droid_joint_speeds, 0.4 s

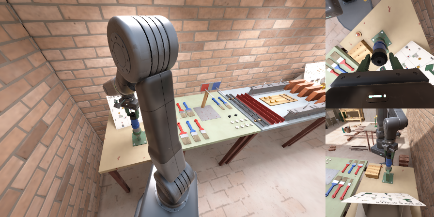R joints -53 22 95 0 63 -118, 359 293 283, 0 -1 -100, 14 99 -1, 55. Torso joints 487. Base. Camera -87 17 768, 74 14 -66, 19 -98 0

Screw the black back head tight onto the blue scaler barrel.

[0.00, 0.00, 0.00, 0.00, 0.00, -1.78, 0.50, 0.000, 0.000, 0.000, 0.000]
